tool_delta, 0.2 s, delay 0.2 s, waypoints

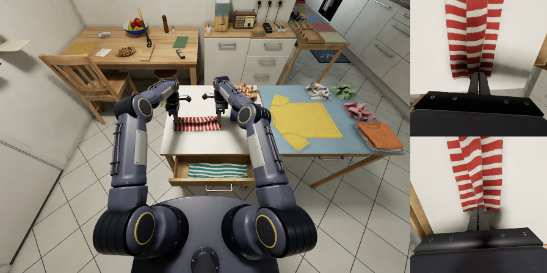R 84 699 601, 0 98 -18, 0 18 98, 2. L -174 700 584, 0 98 -19, 0 -19 -98, 2. Base. Head 0 56. Camera 1572, 0 83 56, 100 0 0

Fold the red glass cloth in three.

R501516516490500500498 L499485516510500500502 B499499500
